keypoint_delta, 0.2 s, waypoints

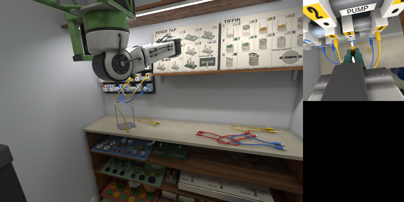R -145 78 1058, 20 81 56, 94 -1 -33, 14. Base. Camera 476, -2 26 97, 100 7 0

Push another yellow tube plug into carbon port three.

R501517519514501496488501504 B500500500
